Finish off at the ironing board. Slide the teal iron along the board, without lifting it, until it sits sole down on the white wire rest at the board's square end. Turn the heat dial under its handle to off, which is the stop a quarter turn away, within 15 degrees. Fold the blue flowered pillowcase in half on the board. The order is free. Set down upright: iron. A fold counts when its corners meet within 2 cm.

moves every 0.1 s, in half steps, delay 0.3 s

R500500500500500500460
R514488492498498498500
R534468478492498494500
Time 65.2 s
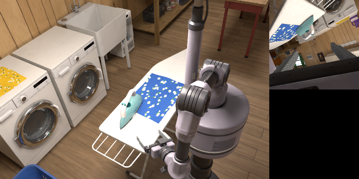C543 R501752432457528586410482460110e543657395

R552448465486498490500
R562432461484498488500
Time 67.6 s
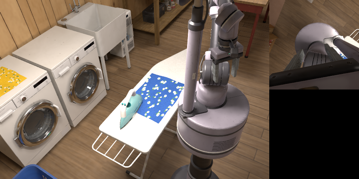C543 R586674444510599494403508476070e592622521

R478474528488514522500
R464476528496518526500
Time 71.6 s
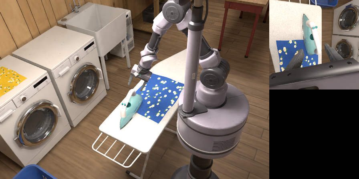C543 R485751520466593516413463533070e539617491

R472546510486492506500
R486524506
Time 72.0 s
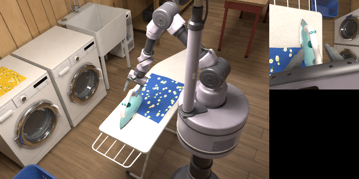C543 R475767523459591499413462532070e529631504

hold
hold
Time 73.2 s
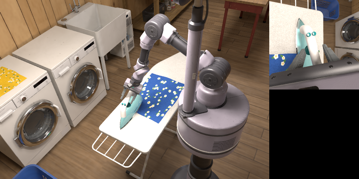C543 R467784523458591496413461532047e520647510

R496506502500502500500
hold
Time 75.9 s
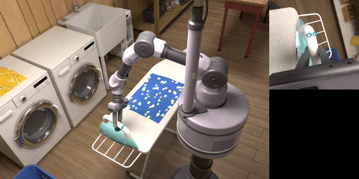C543 R455785473491591459444461427029e504658489

R463502446502500500500
R463502446504500498500
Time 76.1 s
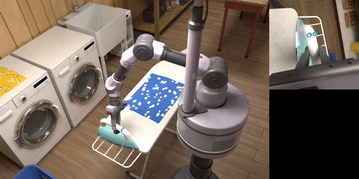C543 R453785470494591459449462423029e503659485

R468498452
R476496462502502502500
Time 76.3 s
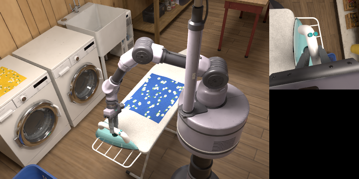C543 R450786463496592460451464421029e501661481

R488498484
R502502506498500502500
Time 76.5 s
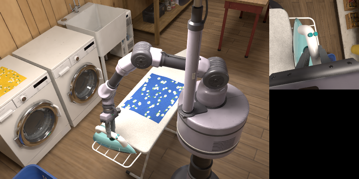C543 R446787457498592462450466420029e500664476

R510506516494500502500
R510508516494500504523
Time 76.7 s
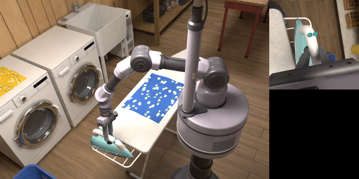C543 R443788452497593462450466420029e499666473

R508514512496500500500
R506518508498500498500
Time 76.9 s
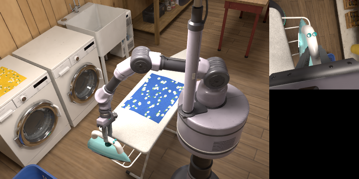C543 R442789452496592462451465420029e499667473

R506516506
hold
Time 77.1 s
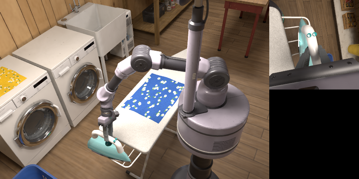C543 R443788453494591459452461421029e499666475

hold
hold
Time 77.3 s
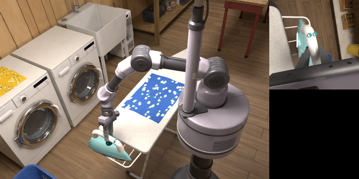C543 R443789454494590458452460422030e499667476

hold
hold
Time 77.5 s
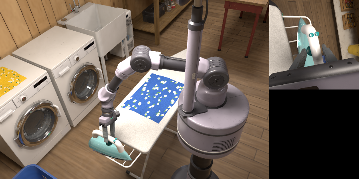C543 R444791454495590458452461422052e499668476

R502500486486500506500
R502500474472500512500
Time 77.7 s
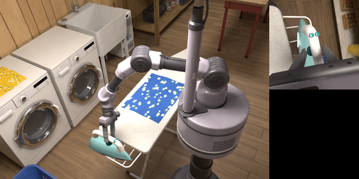C543 R444791454495591458452461422052e499668476

R500504474472500512500
R498506480480500510500
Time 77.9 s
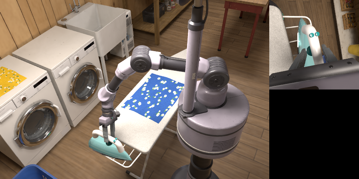C543 R444791454495591458451461422052e499668476

R498510484488500506500
R498512488
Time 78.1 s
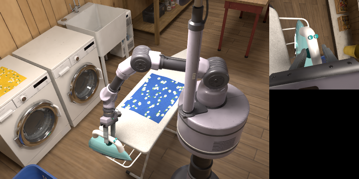C543 R444791451491586449453452426052e499669479

R498508498
R496504506
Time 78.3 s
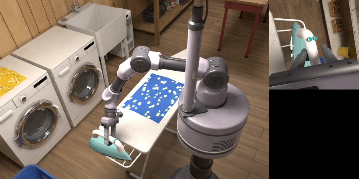C543 R444791449488581443456444430052e498671480

R492504510
R488504512
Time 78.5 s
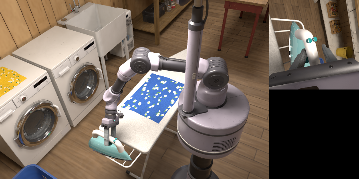C543 R444793448487580442456443431052e498673480

R486504510
R484504508
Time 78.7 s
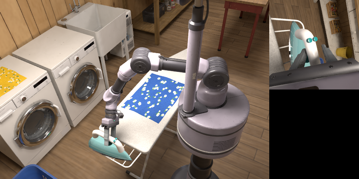C543 R444793448487580442456443431051e498673480

R484504506
R482504504
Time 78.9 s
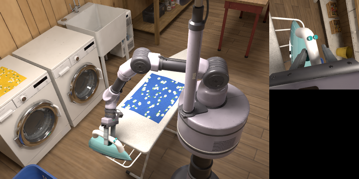C543 R443793450488580441456443431051e498674481

R484504502
R486504500
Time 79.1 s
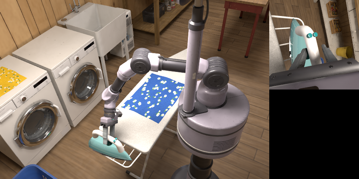C543 R442793450488580441456443431051e498675482

R490500504
R496492510
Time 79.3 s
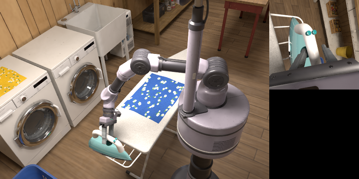C543 R440793451488580441456443431051e498676482

R500478520
R504464528
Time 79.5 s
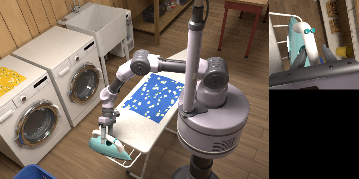C543 R439793451488580441456443431051e498677482

R508456532
R508456532
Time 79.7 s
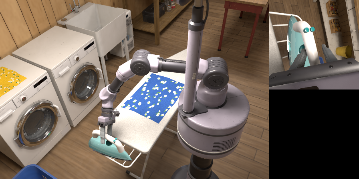C543 R438792452487580441456442431052e498677482

R504472520
hold
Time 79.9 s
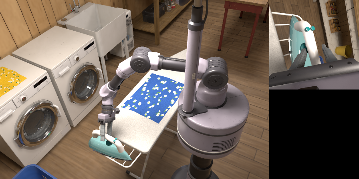C543 R439788455487580441456442431052e499673484

R500500500500500498500
hold
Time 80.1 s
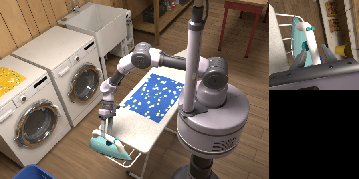C543 R440783458487580441456442431052e500669486

hold
R508500506496508498523
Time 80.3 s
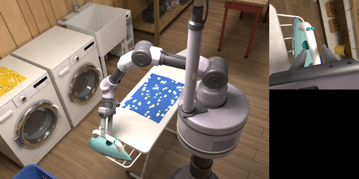C543 R440782459487580441456442431052e500668486

R518498512492516494500
R526496518490524490500
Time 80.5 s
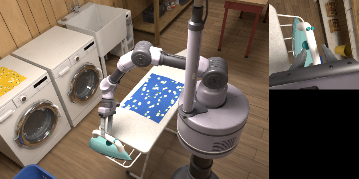C543 R440782459487580441456443431052e500668486

R530496520488528488500
R534500522486530486500
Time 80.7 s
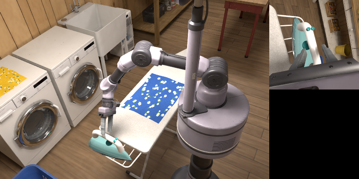C543 R441782460486579441454442433052e501668487

R534504522486530486500
R532508522486530488500
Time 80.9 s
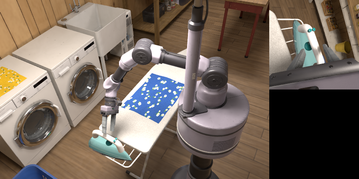C543 R443782461484578439446441440070e502666489

R532510522488530486500
R532512522490530486500
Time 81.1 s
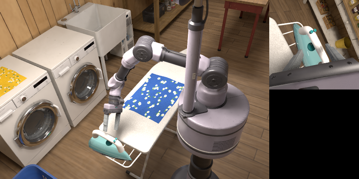C543 R447781464480575437437441450075e503664492

R534512524490532486500
R534512524490532486500
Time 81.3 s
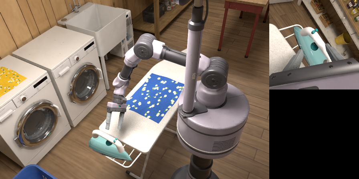C543 R451782466476573436429442461075e505664496

R532512524490530486500
R532512524490530486500
